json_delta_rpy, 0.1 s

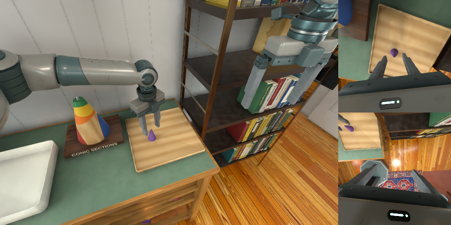R 465 -338 310, 0 -1 -100, 0 -100 1, 128. L 622 -1 76, 0 -1 -100, 59 -81 1, 56. Base. Camera 165 -14 577, 73 -10 -67, -14 -99 0

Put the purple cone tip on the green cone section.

{"left": {"position": {"x": 0.1, "y": 0.8, "z": -10.9}, "grip": 0.41}}
